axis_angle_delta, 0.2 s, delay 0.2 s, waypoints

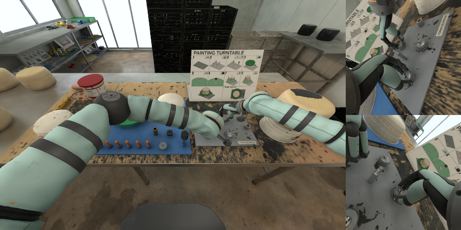R 553 -277 893, 0 1 -100, 88 48 0, 24, tips 13 19 105, 20 57 105, 5 56 106. L 451 -176 892, 0 0 -100, -88 48 0, 24, tips 12 -21 104, 21 -57 106, 6 -58 105. Base. Head 0 40. Camera 146 -3 1364, 67 0 -74, 0 -100 0

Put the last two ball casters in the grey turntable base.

right position: 0.0 0.1 0.3; rotation: -0.06 0.01 -1.00 0.5; gripper: 2.9; thumb: 0.0 -0.3 0.0; index: 0.0 0.3 0.0; middle: 0.0 0.4 0.0
left position: 0.0 0.0 0.3; rotation: 0.05 0.06 1.00 0.9; gripper: 2.9; thumb: 0.0 0.4 0.0; index: 0.0 -0.3 0.0; middle: 0.0 -0.3 0.0
base: 0.0 0.0 0.0
head: -0.1 0.0
